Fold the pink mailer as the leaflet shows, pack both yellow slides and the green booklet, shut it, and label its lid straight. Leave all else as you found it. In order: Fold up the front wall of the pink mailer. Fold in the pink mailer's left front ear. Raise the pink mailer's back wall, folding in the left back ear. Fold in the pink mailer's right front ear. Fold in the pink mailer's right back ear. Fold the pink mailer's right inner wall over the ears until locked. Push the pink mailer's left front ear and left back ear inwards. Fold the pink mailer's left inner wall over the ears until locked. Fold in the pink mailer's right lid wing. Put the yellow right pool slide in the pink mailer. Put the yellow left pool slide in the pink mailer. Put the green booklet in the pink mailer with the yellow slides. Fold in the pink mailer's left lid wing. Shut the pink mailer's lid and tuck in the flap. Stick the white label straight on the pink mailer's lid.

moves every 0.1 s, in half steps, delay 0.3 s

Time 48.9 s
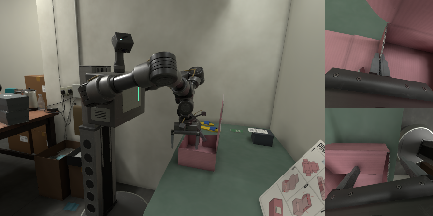C513 R531608471501600501400501500109e502509425 L569615517560578482470500405002e558522567

R519536472500418500500
R524538475500418503500
R527538478500418503500
R530536477500416500500e510530500
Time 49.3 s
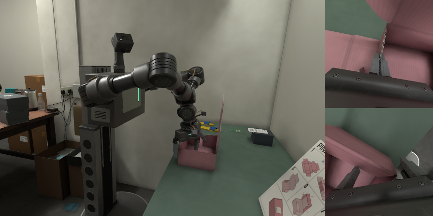C513 R533614465500600500415500448110e502510424 L569615517560578482470500405002e558523567

R527534481500422500500e509536494
R518524486500448500500e505526494
Re503512500
R501504498
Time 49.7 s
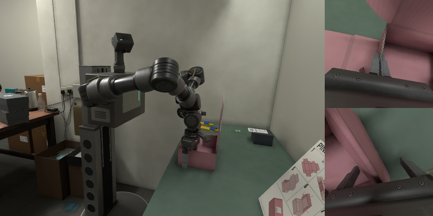C513 R538621460500600501455500411110e503514424 L569615517560578482470500405002e557522567

hold
hold
R500500500500500500460
R501500498500500500460
R501500498500500500460
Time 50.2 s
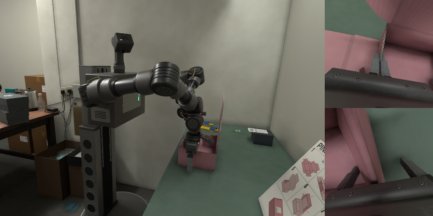C513 R539623459500600501470500405110e504518423 L569615517560578482470500405002e558523567

R501500498499500502460
R500500500499500502460
R500500500500500500460
R501500498500500500460
R502500494499500502460 L505514504
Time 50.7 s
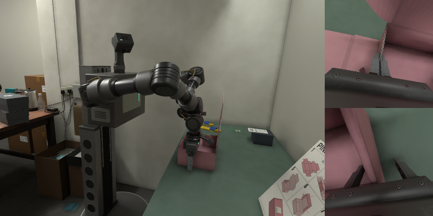C513 R539623459500600500470500405068e504518423 L569615517559578481469500405002e558523567

R498502489497500500466
hold
hold
hold
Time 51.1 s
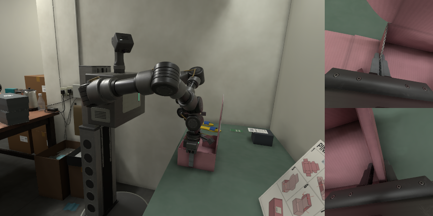C513 R540623460500600501470501405024e504517423 L568615516559578480469500405002e558523567

R502506504500500500497
R502512504
R504516505
R504520505
R502522504500500500508
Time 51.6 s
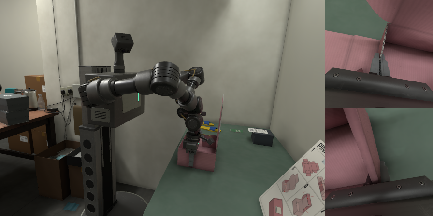C513 R539623458500600500470500405009e504517423 L568615516559578481469500405002e558523567

hold
R502518504502500501508
hold
hold
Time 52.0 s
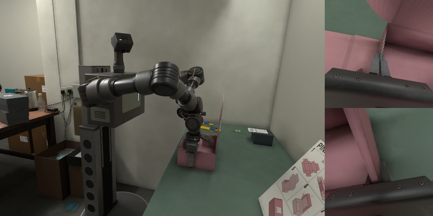C513 R539623458500600499470499405010e504518423 L568615516559578481469500405002e558523567

hold
L503502500500500500500
hold
hold
hold
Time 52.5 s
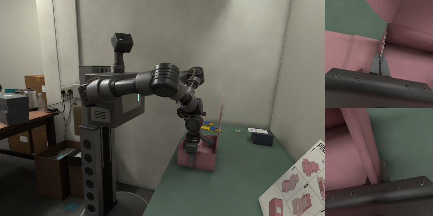C513 R539624459500600500470499405010e504519423 L568615516559578481469500405002e558523567

L503502500500500500500
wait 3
R504510505502500501490 L502502501500500500540
L502502501500500500540
L500502500500500500540
L501502498500500500540
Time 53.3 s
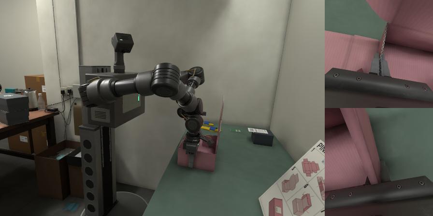C513 R539624459500600500470499405010e504518423 L568615516559579481469500405002e558523568

L501502498500500500540
L503502500500500500540
L503502500500500500540
L503502500500500500540
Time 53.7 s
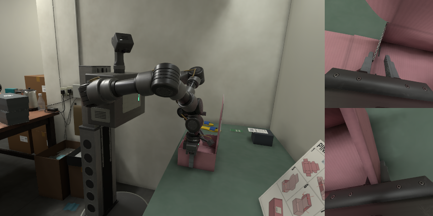C513 R539624459500600500470499404009e504519423 L568615516558579481469500405038e558522568

L503502500500500500540
L502502501500500500532
hold
hold
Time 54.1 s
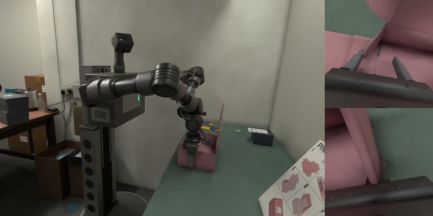C513 R539624459500600500470499405009e504519423 L568615516558579481468500405092e558523568

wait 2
L502498501
L502482507502498504500
L499466514504496511500
L498454519504496518500
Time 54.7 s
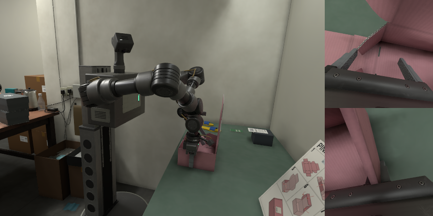C513 R539624459500600500470499405009e504519423 L568615516558579481469500405110e558522568

L493450522500490523500
L496456532489468527500
L496462542481448531500
L498468549477436533500
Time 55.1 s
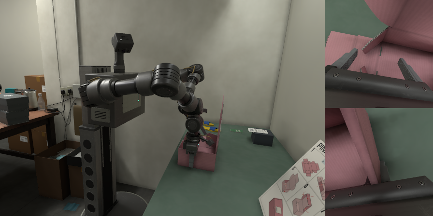C513 R539624459500600500470500405009e504519423 L568609519554583483470500405110e557517572

L500472550477432533500e493480572
L503482545478430529500e494488561
L507492540481428526500e493492545
L511502536485426524500e493486530
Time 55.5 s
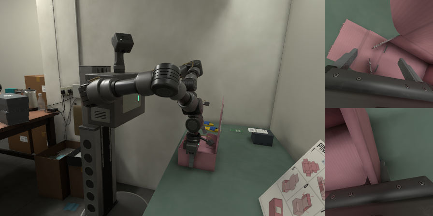C513 R540624459500600500470500405009e504519423 L567600527539591489506485401110e556510588

L513508535486426522500e494490525
R500508500 L515510534487426520500e498502526
L515510534487426520500e500512533
L513510532487426520500
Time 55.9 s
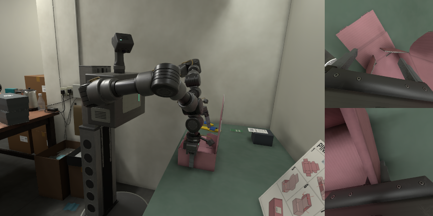C513 R540624459500600500470500405009e504519423 L568599535528596492549479415110e555508595

L513518530490432520500
L510552517495456516500
L503580500499482512500
L491566463
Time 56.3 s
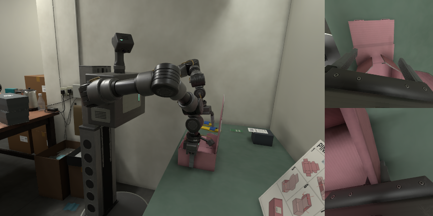C513 R540624459500600500470500405009e504519423 L570600541517598495586483451110e555510600

L481530428502500501500
L474504408e508498410
L471500405e503496407
L472500408e499498412
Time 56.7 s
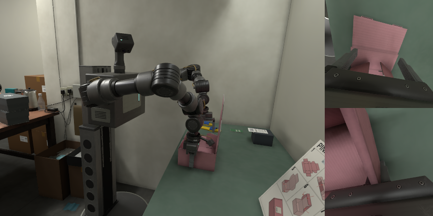C513 R540624459500600500470500405009e504519423 L570612539509599496595490469110e559519595

L473502409e496502412
L475502414e493502420
L477502418
L476502422
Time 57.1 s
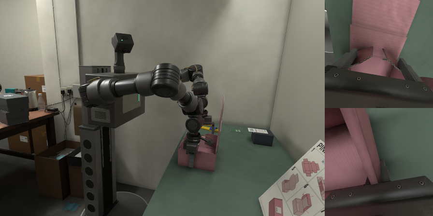C513 R540624459500600500470500405009e504519423 L565612524510599497595490470110e559519582

L478500433
L475500461
L481500486
L508500493
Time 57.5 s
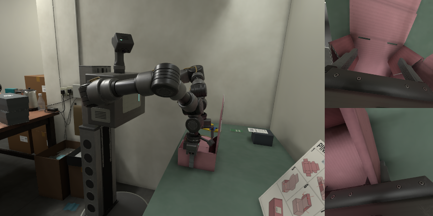C513 R540624459500600500470500405009e504519423 L560613507510599497595490470110e556520563

R500508503500502500500 L535500494
L530500513
L513502540
L503500565500500500500e511492561
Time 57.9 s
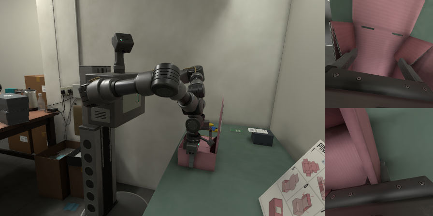C513 R539624459500600500470500404009e504519423 L558612503510599497595490469110e556520561

L508498576499500502500e511492571
L513498582500500503500e510490580
L515498576
L513500550
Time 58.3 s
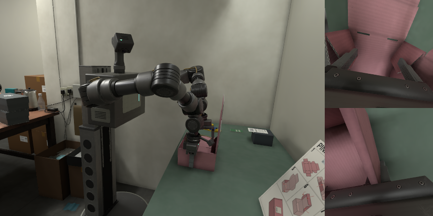C513 R539624459500600500470500405009e504519423 L561612511510599496595490469109e558519571

hold
L502500501502500501500
hold
hold
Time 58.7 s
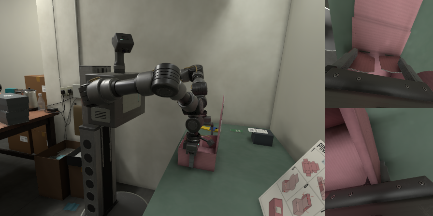C513 R540624459500600500470500405009e504519423 L564612523509600496595491469110e559519581

hold
hold
hold
L498500499
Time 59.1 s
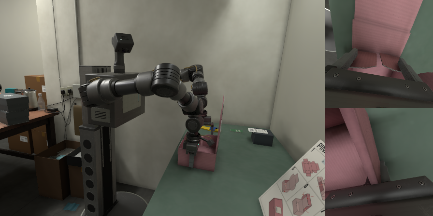C513 R539624459500600500470500405009e504519423 L564612523508600497595491469110e559519581

hold
L500500500
hold
hold
L499492547494500508500
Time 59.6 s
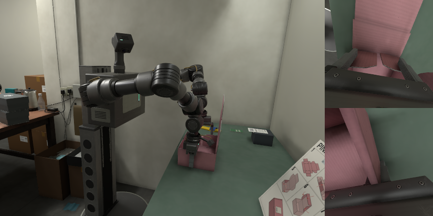C513 R539624459500600500470500405009e504519423 L564612523508600497595491469110e559519581

L499484597491502516500
L499478630488502519500
R502508501503500500500 L498480632487502520500e471498658
R502508501514500495500 L496478628489502522500
R500506500523500492500 L498478626490502520500
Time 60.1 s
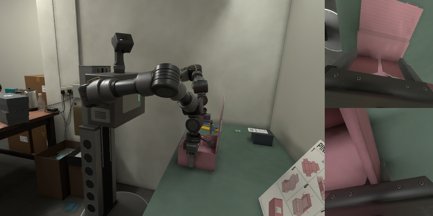C513 R540624459500600500470500405009e504519423 L564610534502600493595496469110e559519592

R500506500520502493500 L499478627490502520500
R500506500511502496500 L498486619490502520500
L500514580
L501548538498500506500e492526524
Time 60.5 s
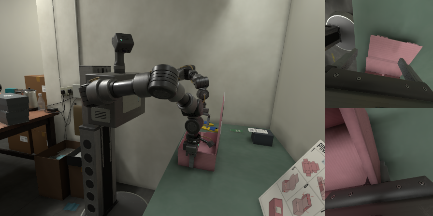C513 R540624459503599510470511405009e501520416 L564605563487598485594507467110e550520628

L501570506e508530499
L501572498e512530491
L497558490
L496542482
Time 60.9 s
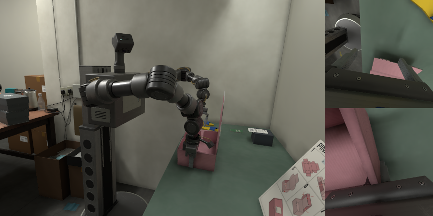C513 R539624459503599511470511405009e500520415 L564612573481596482593512466110e546525636

L491522468
R501508498500500500500 L490504460
R500508500489500502500 L489480464
R500508500478500506500 L493458472
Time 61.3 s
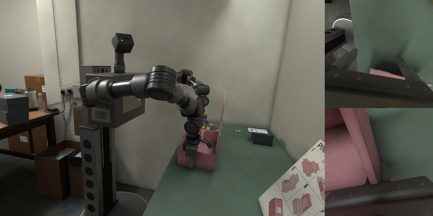C513 R540624459503599511470511405009e500521415 L563621571481597482594512467110e549529633

R502508504481500506500 L493442472
L491434468
L489428459
L485426451e503454472
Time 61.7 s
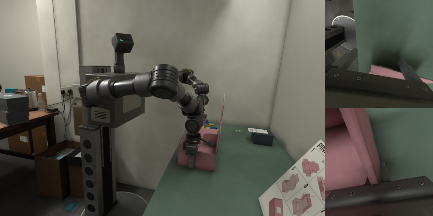C513 R540624459500600501469500405009e504519422 L561614565481597482594512467110e550526630

L484432445e505454466
L483438442e507456458
L483446437
L482450431
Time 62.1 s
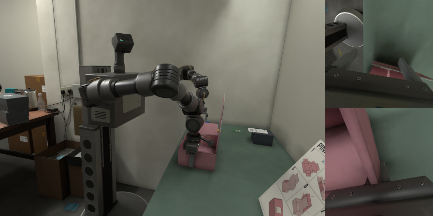C513 R540624459500600500469500405009e504519423 L558600556482597482594512467110e550517625

L478458426
L478464423
L478474423
L479482424
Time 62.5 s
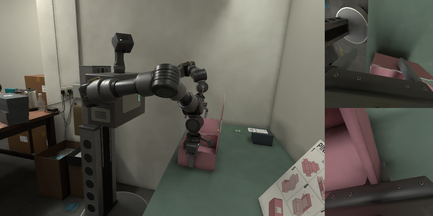C513 R540624459500600500469500405009e504519423 L555591545481597482594512467110e552512618

L478490426500500500500e509484429
L479498429504500498500
L481510433510500497500
L481524438515500496500
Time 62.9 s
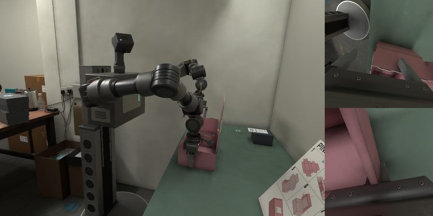C513 R540624459500600500470500405009e504519423 L550586531481597482594512467110e554509605

L486538449512500497500
L489550459508502496500
L492560471509504494500
L496566482512508491500
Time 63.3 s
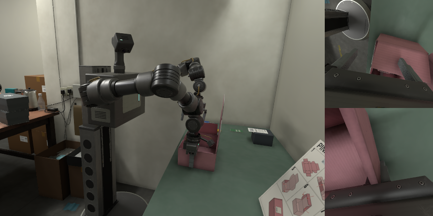C513 R540624459499600500470500405009e504519423 L546589518483598489594512468110e555506589

L499570494512522484500
L504566505508538476500e498514453
L511556516503556480500e498508476
L519542522500570490500
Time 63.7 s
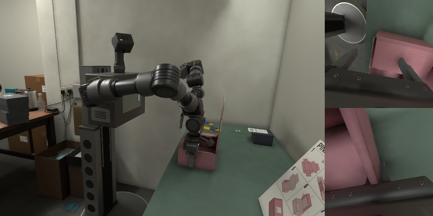C513 R540624459499600500470500405009e504519423 L544600513489599496593509465109e556511575

L524534525501578498500
L527532528500584500500
L529534522500584503500
L531536516500582503500e504510505
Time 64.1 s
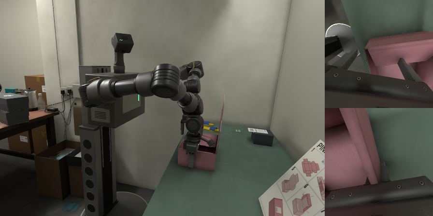C513 R539624459500600500469500405009e504519423 L547610516500600500569500427110e556514571

L534538508502584501500
L535536504500584500500
L536536502500584500500
L533534503502578501500
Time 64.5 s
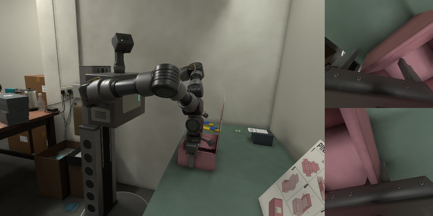C513 R539624459499600500469500405009e504519423 L553616519500600500520500402110e557516572

L523524502502552501500
L509510502500522500500
hold
L499500502
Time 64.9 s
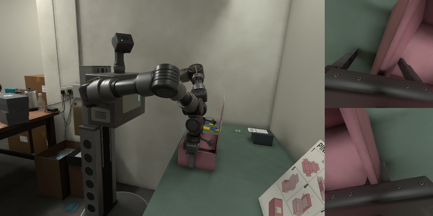C513 R540624459499600500470500405009e504519423 L559622519499600500473500404110e557518571

hold
L500500500500500500460
L500500500500500500460
L500500500500500500460
hold
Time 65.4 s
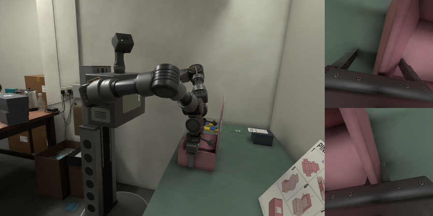C513 R540624459499600500470500405009e504519423 L559623519499600500469500405110e557519571

L502500501502500501460
L502498501502500501460
L502500501500500500460
L500500503500500500460
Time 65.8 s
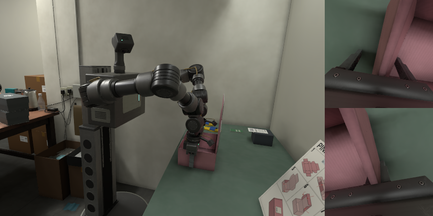C513 R540624459500600502470501405009e504519422 L559623519500600500469500405074e557519570

L502500507503500500461
hold
hold
hold
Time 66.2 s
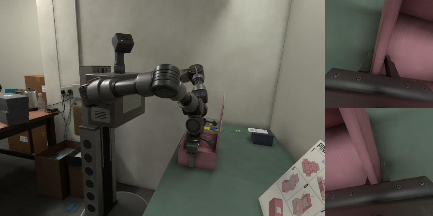C513 R540624460500600501470501405009e504519423 L559623519499600500470499405021e557519571

L500504497500500500497
L500510497
L500514497
L500514497
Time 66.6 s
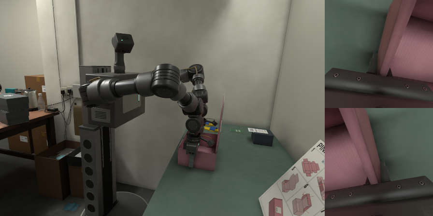C513 R540624459500600501470501405009e504519423 L559623520500600501470501405009e557519570

L500514497500502500508
hold
hold
hold
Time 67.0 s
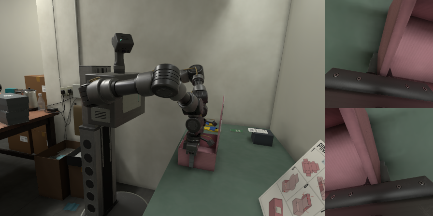C513 R540624459500600500470500405009e504519423 L559624520499600501470500405009e558520570

hold
hold
hold
R501502498500500500500
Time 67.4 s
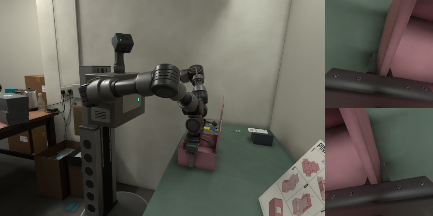C513 R540624459500600500470500405009e504519423 L559624520500600500469500405009e558520570

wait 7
R501502498500500500540
R501502498500500500540
R501502498500500500540
R501502498500500500540
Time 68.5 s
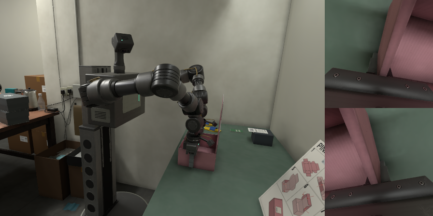C513 R540624459500600500470500405009e504519423 L559624520500600500469500405009e558520570

R501502498500500500540
R501502498500500500539
hold
hold
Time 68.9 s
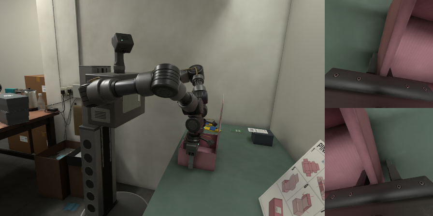C513 R540624459500600500470500405055e504519423 L559624520500600500469500405009e558520570

hold
hold
R500494500
R493464502
R486428505
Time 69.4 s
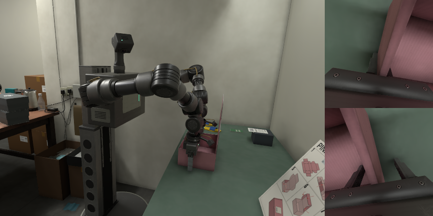C513 R540624459500600500470500405079e504519423 L559624520500600500469500405009e558520570

R481404506
R481398506
R481398506e464424498
R487400498501494498500e458424496
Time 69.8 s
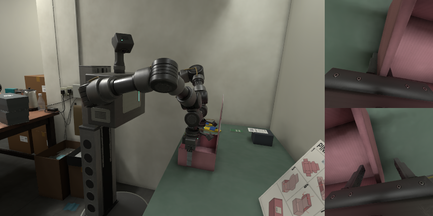C513 R537613460500600500470500405079e501511422 L559624520500600500469500405009e558520570

R504402475503470490500
R521412446507446480500
R531436429511430473500
R535460421510426470500 L500510497500500500500
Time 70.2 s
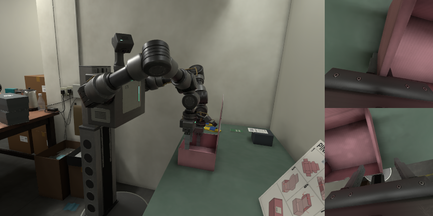C513 R534595460501600500473501404079e495500421 L559624520500600500469500405009e558520570

R535478424509426469500
R539484425507426470500
R549482429503424470500
R559478432497424470500e476526462
